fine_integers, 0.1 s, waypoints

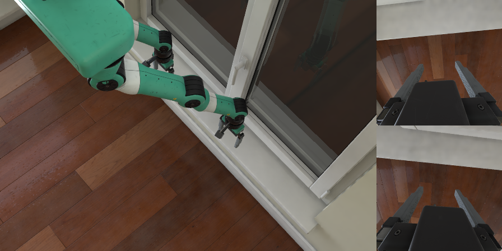R 350 -425 569, 0 0 -100, 0 -100 0, 80. L 332 -52 570, 0 0 -100, 0 -100 0, 80. Base. Camera -339 -827 2316, 31 28 -91, 75 -66 5
34992,-42466,56947,31412,-6,7,8000,33182,-5223,56958,31403,-1,32,8000,0,0,0

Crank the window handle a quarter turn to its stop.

38267,-41466,55002,29429,737,2328,8000,33133,-5257,56985,31404,-5,31,8000,-6,1,0
